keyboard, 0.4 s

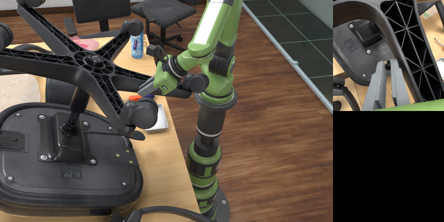R -62 604 695, -70 71 9, 10 -3 99, 11. Camera 957, 2 70 72, 100 -3 0

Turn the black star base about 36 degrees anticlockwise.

> f10 w35 i7 q12 l2 x11
